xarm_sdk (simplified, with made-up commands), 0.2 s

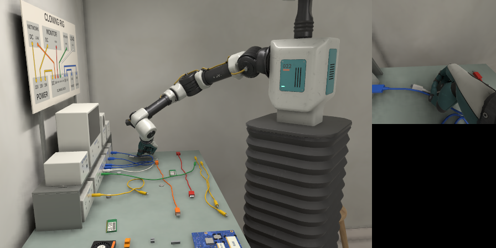R 162 -697 10, 11 -42 -90, -95 -30 2, 0, tips 18 37 106, 20 47 107, 7 45 64, -10 42 57, -22 42 52. Base. Camera 1101 370 470, -75 -62 -21, -64 77 0
arm.set_servo_cartesian([162.3, -697.0, 9.6, 178.8, -26.0, -72.2])
arm.set_gripper_position(0)
arm.move_thumb(17.5, 37.0, 105.7)
arm.move_index(19.8, 47.1, 106.8)
arm.move_middle(6.6, 44.9, 63.6)
arm.move_ring(-9.8, 41.9, 57.2)
arm.move_little(-21.8, 41.7, 51.6)
base.move(0.0, 0.0, 0.0)

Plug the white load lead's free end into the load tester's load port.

arm.set_servo_cartesian([162.0, -696.6, 8.9, 179.0, -26.0, -72.9])
arm.move_thumb(18.6, 45.6, 101.3)
arm.move_index(21.9, 39.1, 101.3)
arm.move_middle(6.6, 44.8, 63.2)
arm.move_ring(-10.6, 42.4, 56.3)
arm.move_little(-21.6, 41.7, 51.4)
base.move(0.1, 0.0, 0.0)
